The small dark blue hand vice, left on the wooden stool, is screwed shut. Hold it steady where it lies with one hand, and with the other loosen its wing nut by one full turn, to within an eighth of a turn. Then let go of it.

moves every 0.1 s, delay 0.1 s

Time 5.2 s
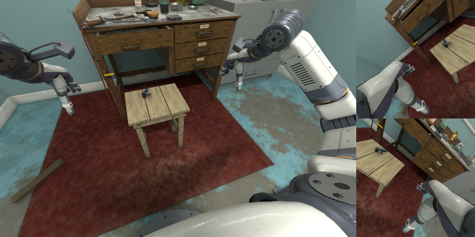C548 R555574371500600500467500594096t515488623i521606624m504606625r487607622l472604602e619571307 L419569335500600500533500406096t515512623i521394624m504394625r487393622l472396602e373554258

hold
B500500495
B500501483
B500502467
B500502451
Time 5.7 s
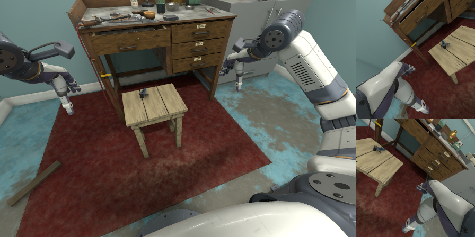C548 R555574371500600500467500594096t515488623i521606624m504606625r487607622l472604602e618571308 L419569335500600500533500406096t515512623i521394624m504394625r487393622l472396602e373554256

B500502438
B500503430
B499503429
B499503431
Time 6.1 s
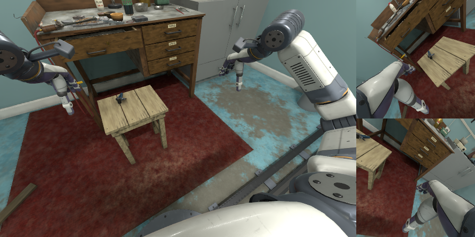C548 R555574371500600500467500594096t515488623i521606624m504606625r487607622l472604602e617571310 L419569335500600500533500406096t515512623i521394624m504394625r487393622l472396602e372554254

B500503436
B500503446
B499502461
B499501477
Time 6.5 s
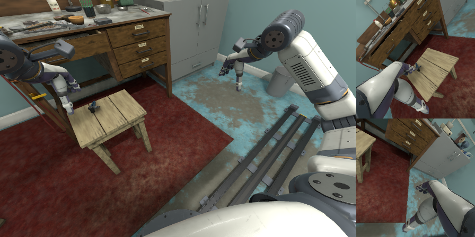C548 R555574371500600500467500594096t515488623i521606624m504606625r487607622l472604602e618571309 L419569335500600500533500406096t515512623i521394624m504394625r487393622l472396602e373554256

hold
hold
hold
hold
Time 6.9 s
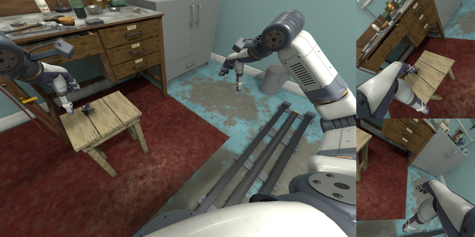C548 R555574371500600500467500594096t515488623i521606624m504606625r487607622l472604602e619571307 L419569335500600500533500406096t515512623i521394624m504394625r487393622l472396602e373554258

hold
Rt504502501i500502499
Rt531521502i501510496m500507499r500502499
Rt555551491i503526485m500518496r499512496l498504498
Rt554578471i505533477m500531489r497520491l494509493
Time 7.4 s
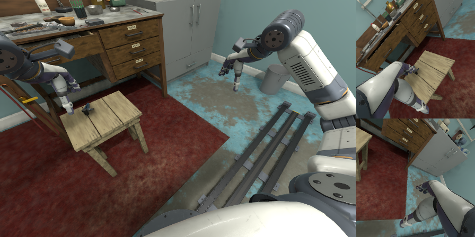C548 R555574371500600500467500594096t535499625i522610622m504611625r487608621l472604602e619571307 L419569335500600500533500406096t515512623i521394624m504394625r487393622l472396602e373554258

Rt519587454i505527478m500536480r496532480l490515487
Rt488566461i503517483m501523485r496524483l491515485
Rt480536478i501507492m501512490r498513488
Rt490511493m500505496r499501498l497503496
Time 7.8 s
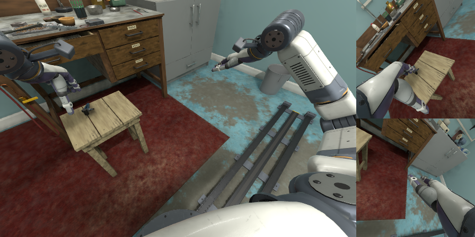C548 R555574371500600500467500594035t568594580i526641600m504648607r483641602l463618591e619571307 L419569335500600500533500406096t515512623i521394624m504394625r487393622l472396602e373554258

Rt494500504i501493506m500483512r500491507l499502498
Rt491491512i502484513m500425519r503453521l501481512
Rt483485516i503477516m501394483r506409501l510440510
Rt477482512i502482511m501418446r507410454l516420479
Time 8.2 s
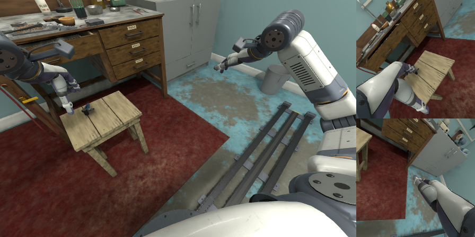C548 R555574371500600500467500594003t555595585i528627613m504599626r485610619l462607599e619571307 L419569335500600500533500406096t515512623i521394624m504394625r487393622l472396602e373554258

Rt481489505m501465447r504448439l512443453
Rt490495500i500498500l508481458
Rt497497501i500499500m500500493r500501487l503499483
Rt499497503i500501499m500501495r500501496l501501495
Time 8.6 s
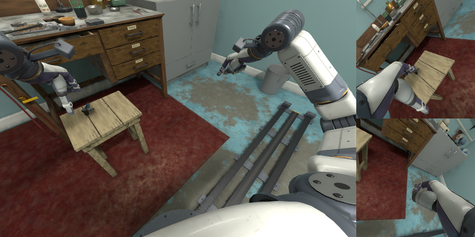C548 R555574371500600500467500594000t533581593i528609623m505539569r490537561l477537559e619571307 L419569335500600500533500406096t515512623i521394624m504394625r487393622l472396602e373554258

Rt499499501l500501496
Rt500499500l500501497 Li498500500m500512501r500507501l500501501
Rt500499499 Li496500500m500543488r500533498l501518507
Li495500500m501558464r501561474l505549500
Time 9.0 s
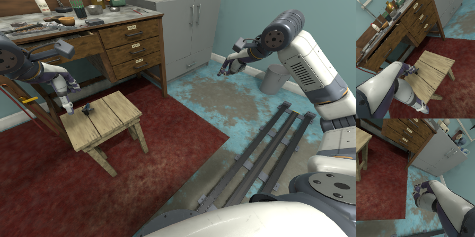C548 R555574371500600500467500594000t533579595i528606624m506541564r490538559l478538555e619571307 L419569335500600500533500406096t515512623i520394624m504402626r488398622l472397603e373554258

Lm502543455r502554453l507562474
Li498500500m502519467r499528452l505542454
Lm501504486r500507473l502515462
Lm500502493r501501490l500500481
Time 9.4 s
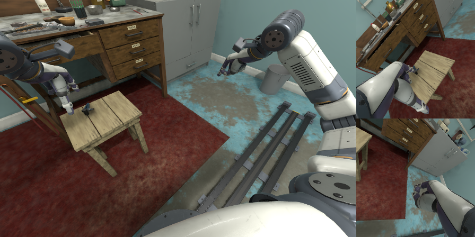C548 R555574371500600500467500594000t533578594i528606624m506541564r490538559l478538555e619571307 L419569335500600500533500406072t515512623i516395624m506456580r489459573l478462571e373554258

Lm500500495r501500496
R494501500 L498501502500501501500t500490501i500510501r501500497l501499496
R483503500500499502500 L495504507501504502500t500488501i500511501l501500498
R469506500501498503500 L491507512501508503500t500486501i500514501r500500499
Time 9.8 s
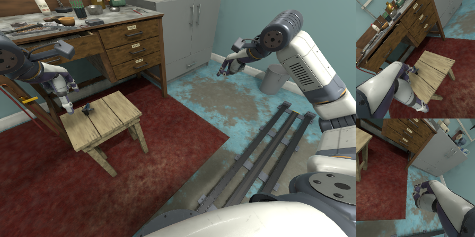C548 R553574371500600500467500594000t533578594i528606624m506541564r490538559l478538555e619572308 L418569336499600500532501405063t515506624i515401625m506456574r490460567l479461560e373554258

R458509501501497504500 L487510516502511504500t500488500i500513500
R450510500501497504500 L485511519502512505500t500487500i500513500
R448511500501497505500 L485512520502512506500t500487500i500512500
R448511500501497505500 L485513520503513506500t500488500i500512500
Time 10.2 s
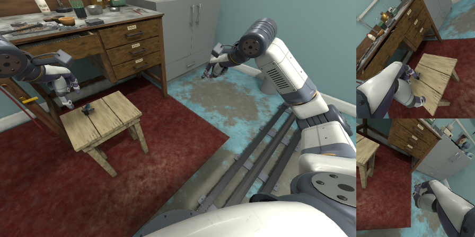C548 R536578371494600501463497593000t533578594i528606624m506541564r490538559l478538555e610577315 L413573343493600503517504402038t515490624i515418625m506456574r490460566l479461560e373556257

R449511501501497505500 L485513520503513506500t500490500i500512500
R448511501501497505500 L485512520503513505500t500491500i500510500
R448512500501497505500 L486513520503513505500t500492500i500505500
R449512500501496505500 L485513519503512505500t500499500i500503500
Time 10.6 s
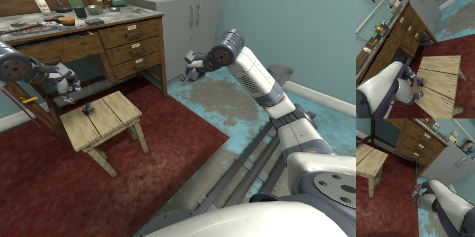C548 R514582371487599502459493591000t533578594i528606624m506541564r490538559l478538555e596583323 L407578351486599508498508400019t515478625i516431625m506456574r490460566l479461560e373559256

R449512500501496506500 L485513519503512506500t501490498i501512497m500500498r500499498l500500498
R448513501501497506500 L486514519502513506500t500498499i500502499m500501500r500499500l500499500
R448514500501497505500 L486514519502513506500t501490498i501508498m500500499r500500499l500500499
R449513500502497505500 L485515518503513505500t499502501i499494502m500500501r500500501l500500501e501504501
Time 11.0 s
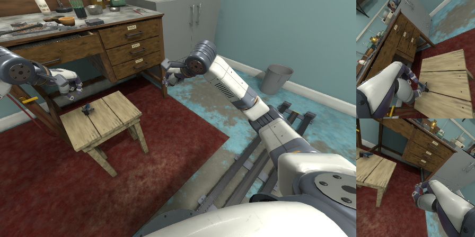C548 R493587372480598502456489589000t533578594i528606624m506541564r490538559l478538555e581589327 L401583359480597514480510403009t516471623i516438624m506457574r490459565l479461559e373562257

R449514500502497505500 L486515518503513505500
R450515501501497505500 L486515518503513506500r500500501
R450515501501497505500 L486515518503513506500
R449515500501497506500 L486516518503512506500
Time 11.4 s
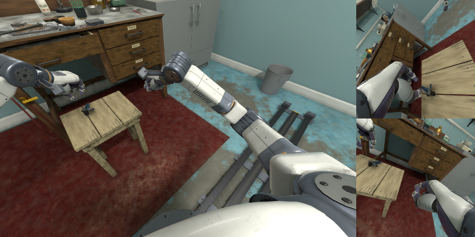C548 R472593372474596502452485587000t533578594i528606624m506541564r490538559l478538555e567593329 L395589367476595521461511408013t515472624i515434626m506457574r490460566l478461560e374564258

R449516500501497506500 L486516517503512505500
R450517500501497505500 L487517517502513505500
R450517501502497505500e467504496 L486517517502513506500
R451518501502497505500e468503495 L487518517503513506500
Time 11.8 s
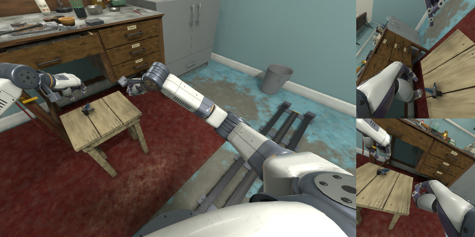C548 R451600372467594502450481584000t533578594i528606624m506541564r490538559l478538555e552597328 L389596374473592528445510417013t515473624i515433626m506457574r490460566l478461560e377567262

R451519501501497506500e467504494 L487519517503513506500
R450520500501497506500e466504492 L487520516503513506500
R452521501501497505500 L487520515502513506500
R453521501502497505500 L488519515502513506500
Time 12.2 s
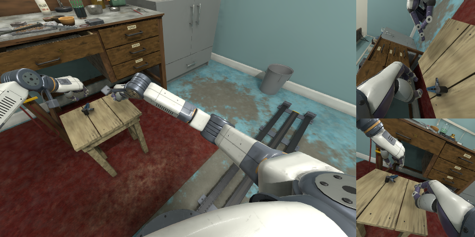C548 R428608372460591501447476581000t533578594i528606624m506541564r490538559l478538555e535598325 L383605382472588538429507430013t515473624i515433626m506457574r490460566l478461560e382570269

R456522501501497505500 L489520514502512505500
R460521500501498505500 L490518512502511505500
R469518500501499504500e479493496 L492515509502509504500
R479513501501499503500e488490501 L496510506502506503500
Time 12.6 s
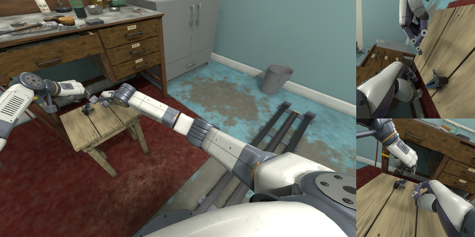C548 R413616372455589500446472579000t533578594i528606624m506541564r490538559l478538555e525597321 L379611387473586543419504441013t515473624i515433626m506457574r490460566l478461560e388572274

R489507502e495491503 L498506503501503502500
R495503501e498495502 L499503502
R498501500500500501500e500497501 L499501501500501501500
hold
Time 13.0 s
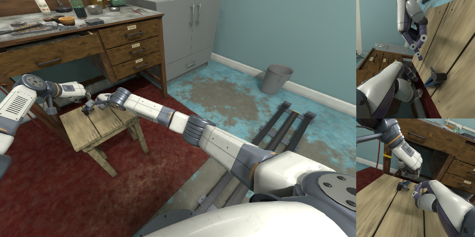C548 R408618372453588501446470579000t533578594i528606624m506541564r490538559l478538555e521594322 L378614389473585546417503445013t515473624i515433626m506457574r490460566l478461560e391572278

hold
hold
R498501499 L501508499
R496502498e498497502 L502516498
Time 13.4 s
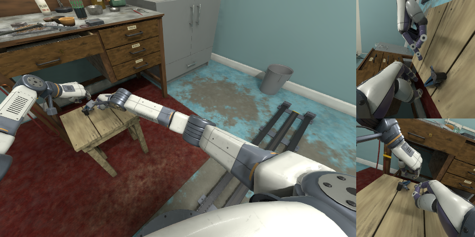C548 R408619372453588501446470579000t533578594i528606624m506541564r490538559l478538555e521594322 L378615388472584546416502445013t515473624i515433626m506457574r490460566l478461560e391573278

R494503497e497494503 L502520498
R494502497e497494502 L501516499
R494501496e497494501 L500512500
R494502496e497495501 L500508500
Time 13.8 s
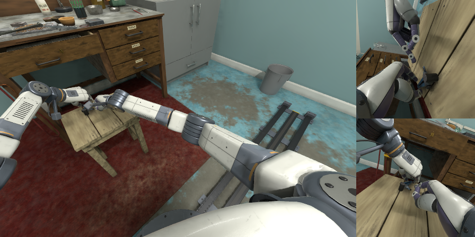C548 R406620371452588501446470579000t533578594i528606624m506541564r490538559l478538555e520592323 L379621388472585546416502445013t515473624i515433626m506457574r490460566l478461560e392576277

R497502498
L500501500
hold
hold
hold
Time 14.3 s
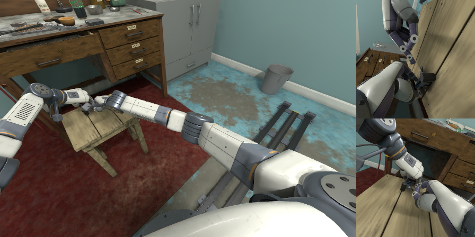C548 R405620370453588501446470579000t533578594i528606624m506541564r490538559l478538555e519591323 L379622388472585546416502445013t515473624i515433626m506457574r490460566l478461560e392576278

Lt500494500i500506500
hold
Li500507500
Lt500495500i501507500
Lt500499499i500503499
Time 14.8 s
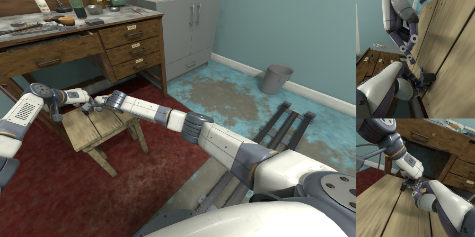C548 R405620370453588501446470579000t533578594i528606624m506541564r490538559l478538555e519591323 L379622388472585546416502445005t515468625i515439626m506457574r490460566l478461560e392576278

Lt501492498i501508497m500500499r500500499l501500499
L500501500t501485495i502514494m500500497r500500497l501500497
Lt502482494i503516494
L500500500501501498500m500500497r500500497l501500497
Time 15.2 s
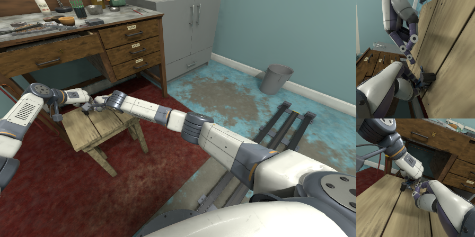C548 R405620370453588501446470579000t533578594i528606624m506541564r490538559l478538555e519591323 L379622388472585546416502445003t515467624i516442625m506456572r490460564l479461558e392576278

L499499500502501494500t502482494i503516494m500500497r500500497l501500497
L498499499503500490500m500500497
L497499499504500489500t502483494m500500497r500500497l500500498
L497500499503500492500
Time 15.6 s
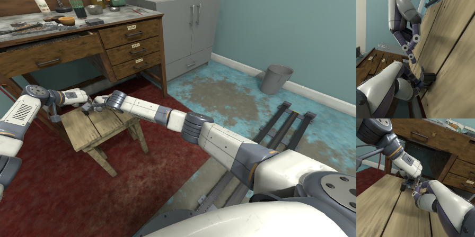C548 R405620370453588501446470579000t533578594i528606624m506541564r490538559l478538555e519591323 L379622388481585549417512446003t515466624i516441625m506456569r490460561l479461555e393577278

L499500500502500496500m500500497r500499497l500499498
hold
Lm500500497r500499498l500499498
hold
R499501500
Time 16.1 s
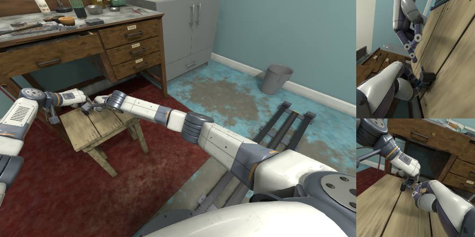C548 R405620370453588501446470579000t533578594i528606624m506541564r490538559l478538555e519591323 L378622388486585551417518447003t515466624i517441625m506456565r490459557l479460552e394577279

R494503501e494493500 Lt503483495m500499498r499499499l500499499
R490505502e489488501
R489506501e489488500
R492507497e492494499 Lt503483494r500498499
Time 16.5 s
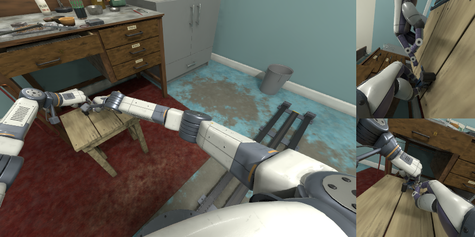C548 R402622371453588501446470579000t533578594i528606624m506541564r490538559l478538555e517588323 L378622388486585551417518446003t515466624i517441625m507455563r490458556l478459551e394577279

R496506493e499499500
R501506491e505502502
R504508492i501503498e508503503
R504511494i501503498e506502502
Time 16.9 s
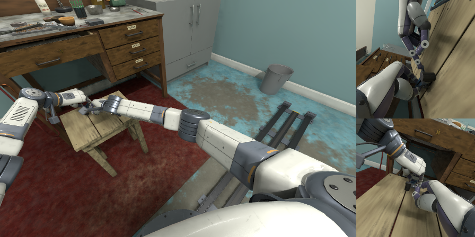C548 R401624368452588501446470579000t533578594i528607624m506541564r490538559l478538555e516587323 L378622388485585551417518447003t515466624i517441625m507455562r490457556l478458551e394577279

R502512497i501504497e502501500
R502512501i501504497e501499501
R508505503i500504496e508495507
R514498506i500504496e515491512
